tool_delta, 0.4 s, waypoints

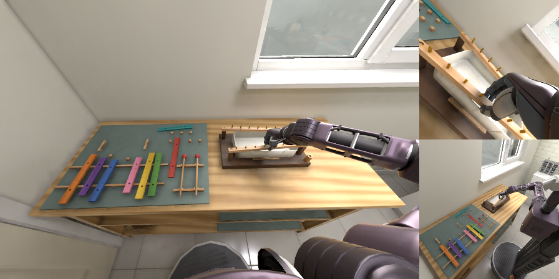R 247 449 376, 2 100 0, -11 0 99, 11, tips 12 27 104, 19 51 105, 5 51 105, -8 36 47, -18 35 43. Base. Head -13 47. Camera 551, 0 73 68, 100 0 0

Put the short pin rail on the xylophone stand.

R500500500500500500519t500488500i500512500m500512500r500500503l501498502 B500500500 E500500
